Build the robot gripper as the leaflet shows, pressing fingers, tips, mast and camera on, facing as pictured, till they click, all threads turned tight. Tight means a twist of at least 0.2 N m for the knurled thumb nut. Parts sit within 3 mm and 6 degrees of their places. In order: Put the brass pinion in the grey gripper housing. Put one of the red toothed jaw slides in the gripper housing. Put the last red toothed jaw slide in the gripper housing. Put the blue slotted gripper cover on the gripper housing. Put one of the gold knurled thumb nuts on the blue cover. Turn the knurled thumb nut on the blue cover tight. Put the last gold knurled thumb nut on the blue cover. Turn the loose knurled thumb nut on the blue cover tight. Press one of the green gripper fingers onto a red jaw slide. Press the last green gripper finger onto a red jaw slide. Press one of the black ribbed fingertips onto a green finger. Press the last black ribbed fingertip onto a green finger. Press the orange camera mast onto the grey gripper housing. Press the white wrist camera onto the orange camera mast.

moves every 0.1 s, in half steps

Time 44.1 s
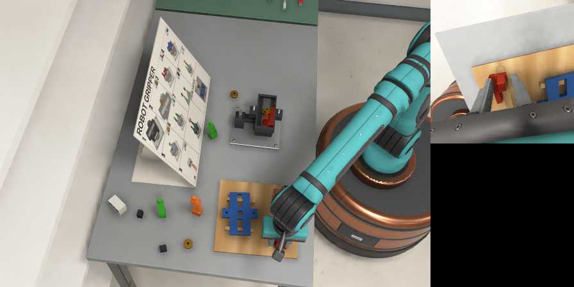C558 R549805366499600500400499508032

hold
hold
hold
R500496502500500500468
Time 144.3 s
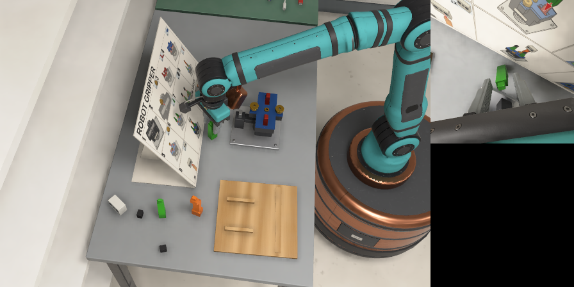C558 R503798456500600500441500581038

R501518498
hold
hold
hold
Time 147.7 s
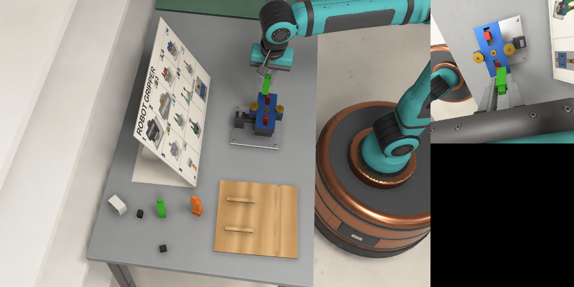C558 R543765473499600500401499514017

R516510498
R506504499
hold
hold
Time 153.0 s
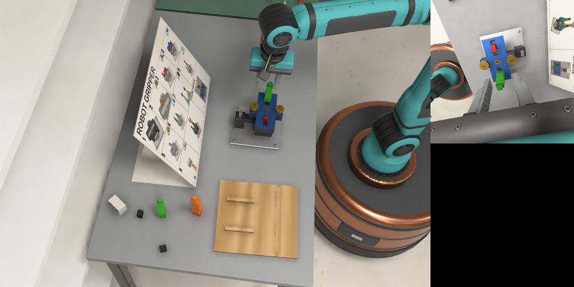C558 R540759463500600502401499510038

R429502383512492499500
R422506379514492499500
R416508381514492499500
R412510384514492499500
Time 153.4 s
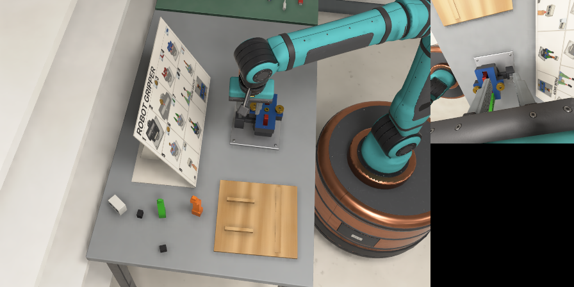C558 R525761442501599511400500505038

R407512387512490499500
R405514390512490499500
R401516393512490502500
R399518395514492502500
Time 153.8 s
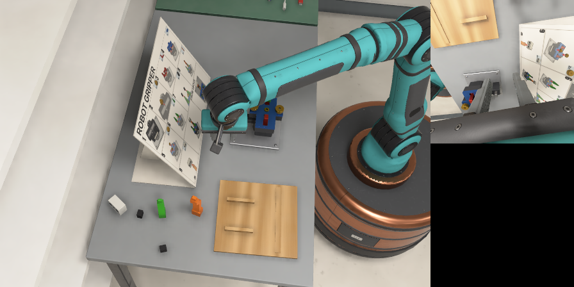C558 R508763422500598520400500499038

R396520400514492502500
R393524403514492500500
R388528409514490500500
R387534414514490501500
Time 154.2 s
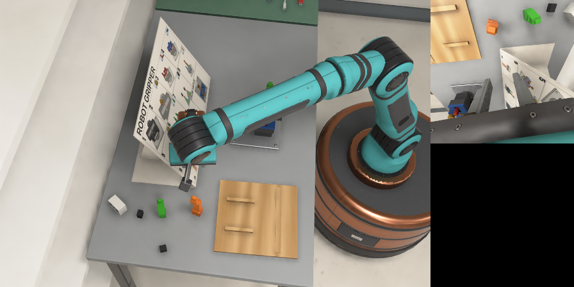C558 R488768404499596529400500494038

R388542420512492503500
R399548431512494503500
R416552449508494503500
R439550468506496501500
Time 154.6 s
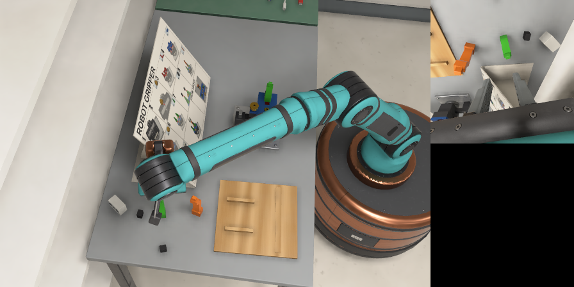C558 R471777392497594535401500490038

R465540487
R484528496
R496512500
hold
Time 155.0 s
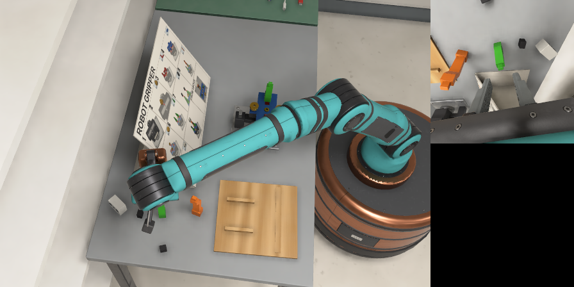C558 R468782390497593536401501489038

R500498502
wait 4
R502496504
hold
hold
hold
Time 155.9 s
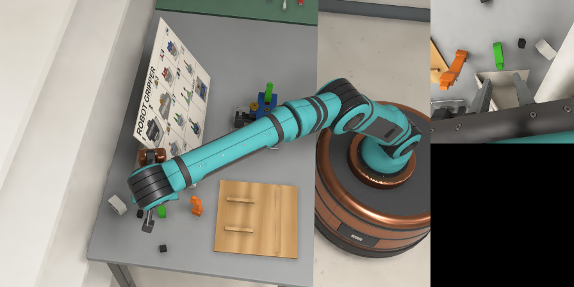C558 R467782390497593536401500489038

R502508504500500502500
R503522506
R503538506
R504546504
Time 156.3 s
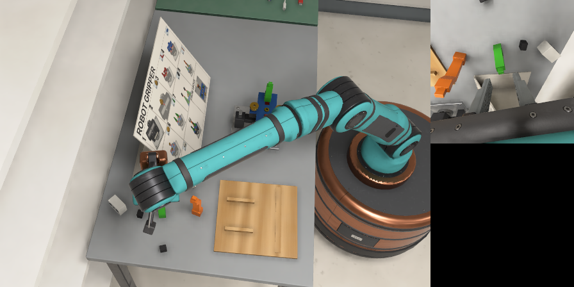C558 R468787391496593536401500489038

R502552502
R502550502
R502544502
R502534502
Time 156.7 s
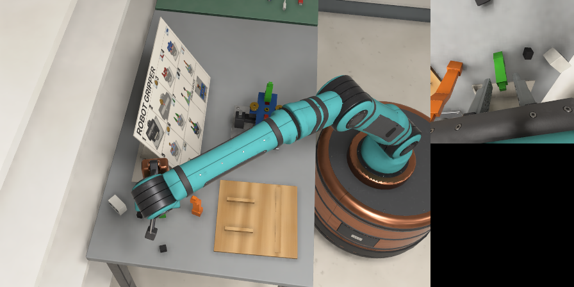C558 R468796391496593536401500489038

R502524502
R502514502
R502506502
hold
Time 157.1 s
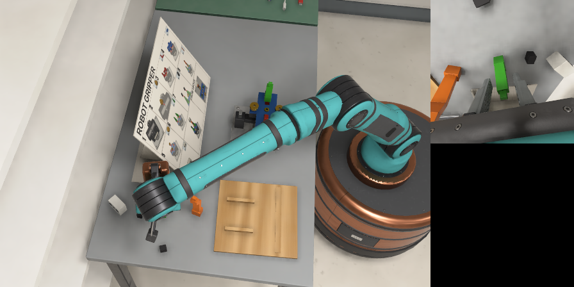C558 R468799391496593536401500489038

hold
R500496502500500500462
hold
hold
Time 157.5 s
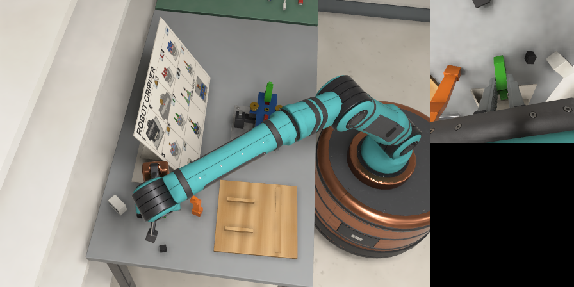C558 R468799391496593536401500489017

R502498502
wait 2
R502484502
R502468502
R502436502
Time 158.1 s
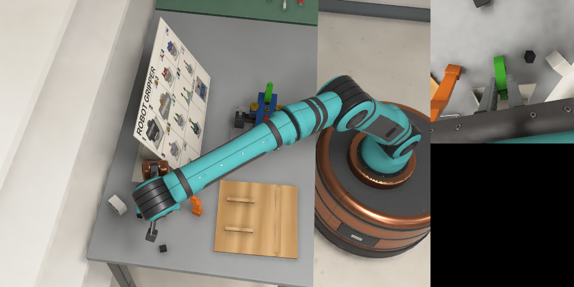C558 R468797391496593536401500489017

R507410507500502500500
R518388516500504500500
R537384532500506500500
R561398554500508500500
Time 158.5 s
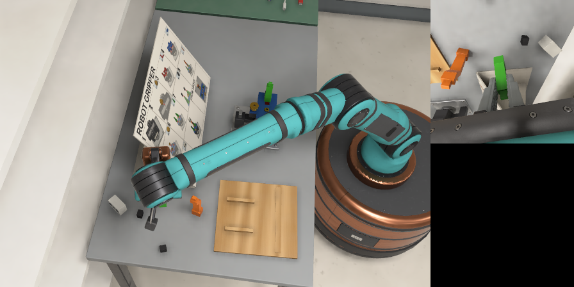C558 R470780393496593536400500491017

R582422573500510500500
R598444586500510500500
R605460590500508500500
R608472593500508500500
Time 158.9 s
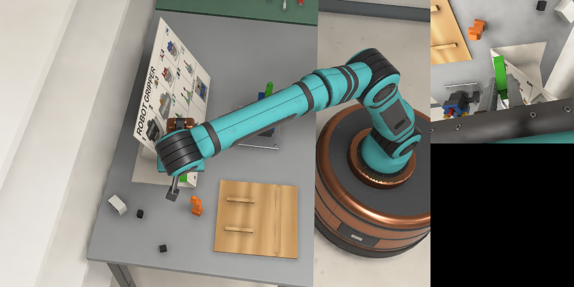C558 R486769407498593536400499497017

R609478593500508498500
R608482594500510498500
R607484593500510498500
R609486593500510500500
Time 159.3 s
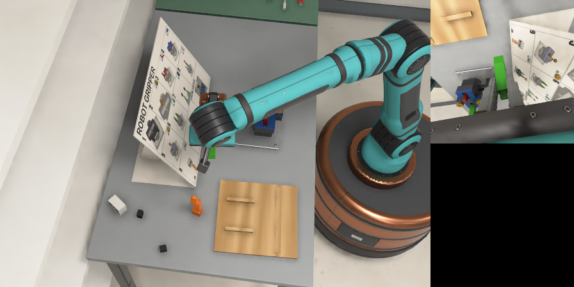C558 R505766423501593536400500502017

R608486593500508500500
R610488594500508500500
R607490593500508500500
R604492588500508500500
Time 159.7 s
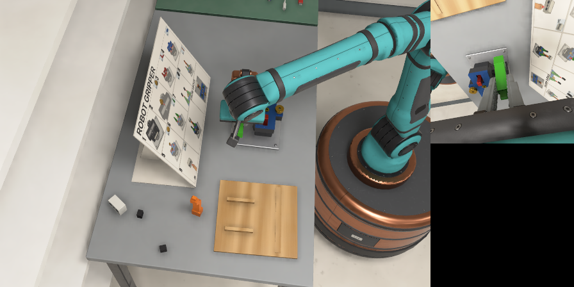C558 R525764440502593536400499508017

R599492583500508500500
R585494571
R568498558502504498500
R542506538
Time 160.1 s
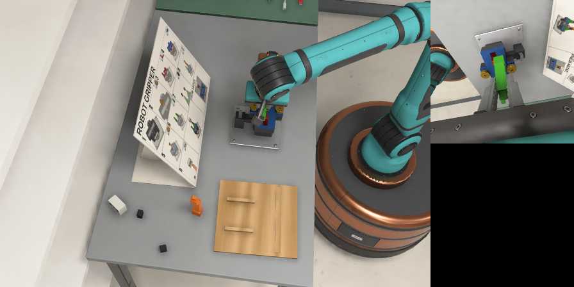C558 R540763453503593535401499511017

R523512522
R509508507
hold
hold
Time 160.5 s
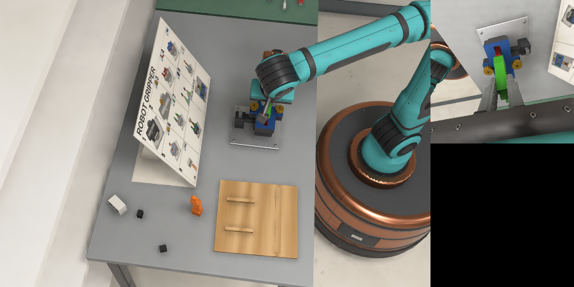C558 R543765456504593536401500512017

R502498502
hold
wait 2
R502498498
hold
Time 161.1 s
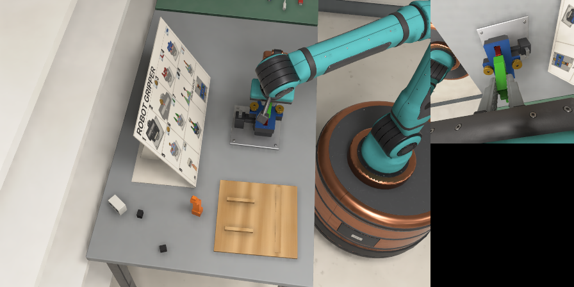C558 R543765456504593536401500512017

hold
hold
hold
R502502502
R502506500
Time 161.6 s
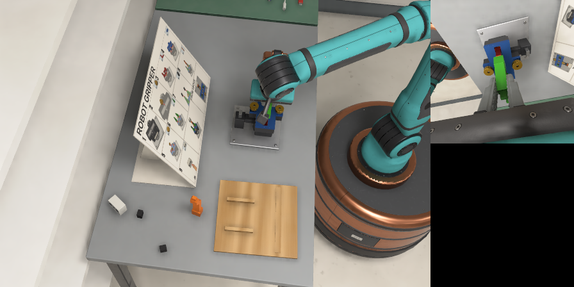C558 R543766456504593536401500512017

R502510500
R502510500
R502510502
R502508502
